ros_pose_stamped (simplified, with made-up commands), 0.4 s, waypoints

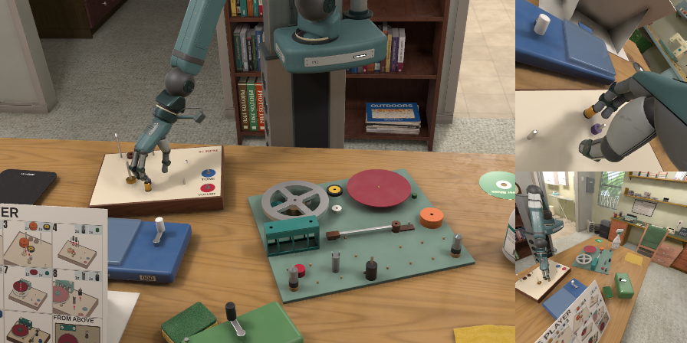R 402 -515 80, 4 -5 -100, 52 -85 6, 44, tips 15 17 124, 23 76 123, 6 77 125. Base. Camera 1678 -439 924, -81 12 -57, 19 98 -6
pose: {position: {x: 0.4020, y: -0.5153, z: 0.0799}, orientation: {x: 0.962, y: 0.270, z: 0.015, w: 0.029}}
gripper: {position: 0.0440}
thumb: {thumb_x: 0.0149, thumb_y: 0.0171, thumb_z: 0.1244}
index: {index_x: 0.0235, index_y: 0.0756, index_z: 0.1233}
middle: {middle_x: 0.0059, middle_y: 0.0766, middle_z: 0.1249}
base: {forward: 0.0000, left: 0.0000, turn_left: 0.000}

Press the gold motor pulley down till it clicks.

pose: {position: {x: 0.3993, y: -0.5140, z: 0.0726}, orientation: {x: 0.963, y: 0.271, z: 0.003, w: 0.002}}
gripper: {position: 0.0453}
thumb: {thumb_x: 0.0146, thumb_y: 0.0175, thumb_z: 0.1243}
index: {index_x: 0.0245, index_y: 0.0775, index_z: 0.1263}
middle: {middle_x: 0.0059, middle_y: 0.0767, middle_z: 0.1249}
base: {forward: 0.0000, left: 0.0000, turn_left: -0.001}
